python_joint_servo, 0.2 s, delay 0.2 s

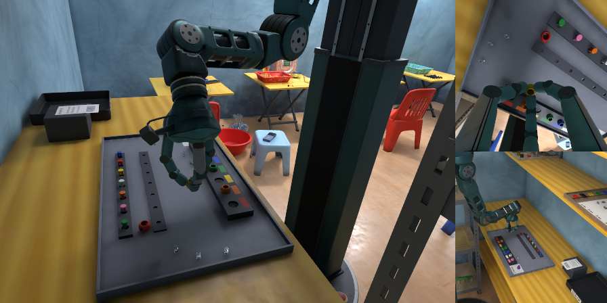R joints -7 12 84 38 -84 107, 464 112 88, 1 0 -100, -17 -99 0, 15, tips 0 -16 152, 13 7 152, -14 8 152. Torso joints 794. Base. Camera 671 536 394, -50 -74 -46, -84 54 5
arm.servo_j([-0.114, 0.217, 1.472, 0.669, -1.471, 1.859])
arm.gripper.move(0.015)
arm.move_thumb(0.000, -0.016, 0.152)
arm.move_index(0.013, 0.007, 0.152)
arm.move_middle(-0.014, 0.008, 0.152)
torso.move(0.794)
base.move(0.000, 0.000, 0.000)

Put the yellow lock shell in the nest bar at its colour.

arm.servo_j([0.006, 0.091, 1.562, 0.684, -1.855, 1.360])
arm.gripper.move(0.001)
arm.move_thumb(0.000, -0.004, 0.146)
arm.move_index(-0.003, -0.001, 0.142)
arm.move_middle(0.002, -0.002, 0.143)
